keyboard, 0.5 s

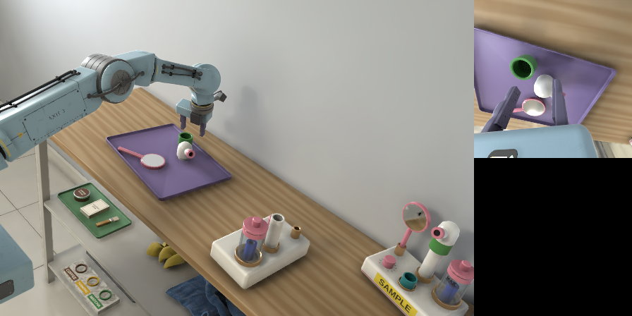R 9 719 1251, 8 98 18, 91 0 -40, 55. Base. Camera 818, 9 53 84, 99 -17 0

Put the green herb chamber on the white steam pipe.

> a18 f22 w30
